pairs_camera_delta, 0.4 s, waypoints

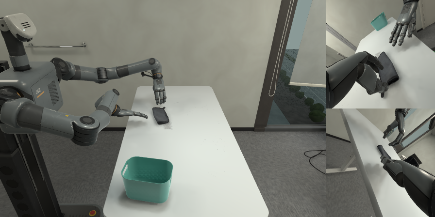R -189 100 1292, 21 88 43, 79 -41 45, 27, tips 58 103 74, 33 141 99, 6 153 102, -22 144 97. L -34 -51 1439, 1 91 42, -25 -41 88, 43, tips 17 -17 123, 26 -76 125, 6 -77 125, -15 -76 121. Camera 711, -1 -88 -47

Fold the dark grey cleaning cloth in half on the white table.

R: position x=+67 y=-18 z=-21 rotation rx=+0.4 ry=+1.0 rz=+0.3 grip=+1 thumb thumb_x=+0 thumb_y=+1 thumb_z=+0 index index_x=+0 index_y=+3 index_z=-4 middle middle_x=+0 middle_y=+0 middle_z=+0 ring ring_x=+0 ring_y=+0 ring_z=+0 | L: position x=+15 y=-8 z=-11 rotation rx=-3.3 ry=+0.9 rz=-0.4 grip=-1 thumb thumb_x=+0 thumb_y=+0 thumb_z=+0 index index_x=+0 index_y=-1 index_z=-1 middle middle_x=+0 middle_y=+0 middle_z=-1 ring ring_x=+0 ring_y=+0 ring_z=+0
